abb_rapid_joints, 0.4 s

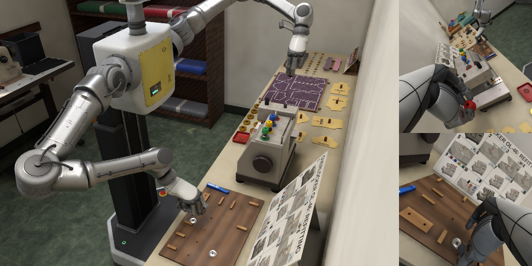R joints 11 79 -39 138 -157 62 -109, 407 -313 50, 6 0 -100, 100 1 6, 20, tips 15 25 122, 17 76 123, 7 47 81, -11 43 72. L joints 108 85 -123 93 -26 57 96, 565 320 329, 0 0 -100, -13 99 0, 14, tips 16 -34 134, 26 -64 135, 7 -64 135, -11 -46 60. Torso joints 717. Base. Camera 804 -996 894, -38 74 -55, 90 44 -4
T_ROB_R: MoveAbsJ [11.4,79.2,-39.1,137.6,-156.8,61.6,-108.8], vmax, fine, tool0;
T_ROB_R: g_MoveTo 20.4;
T_ROB_R: Set_thumb [15.5,25.2,122.3];
T_ROB_R: Set_index [17.4,76.2,123.3];
T_ROB_R: Set_middle [6.6,47.2,80.5];
T_ROB_R: Set_ring [-10.7,43.3,71.7];
T_ROB_L: MoveAbsJ [108.0,84.6,-122.7,93.4,-26.4,57.4,95.5], vmax, fine, tool0;
T_ROB_L: g_MoveTo 13.9;
T_ROB_L: Set_thumb [15.8,-33.7,133.5];
T_ROB_L: Set_index [26.5,-63.8,135.3];
T_ROB_L: Set_middle [7.1,-63.8,135.0];
T_ROB_L: Set_ring [-11.5,-46.4,60.0];
Set_torso [716.8];
Set_base [0.0,0.0,0.0];

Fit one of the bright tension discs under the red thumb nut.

T_ROB_R: MoveAbsJ [11.3,79.6,-39.1,137.1,-156.6,60.8,-108.8], vmax, fine, tool0;
T_ROB_R: g_MoveTo 19.8;
T_ROB_R: Set_thumb [15.2,25.3,122.3];
T_ROB_R: Set_middle [6.5,47.2,81.0];
T_ROB_R: Set_ring [-10.7,43.3,72.0];
T_ROB_L: g_MoveTo 0.0;
T_ROB_L: Set_thumb [9.8,-45.5,130.4];
T_ROB_L: Set_index [24.9,-59.5,133.9];
T_ROB_L: Set_middle [7.1,-57.3,132.1];
T_ROB_L: Set_ring [-11.5,-46.1,60.2];
Set_base [0.0,-0.1,0.0];
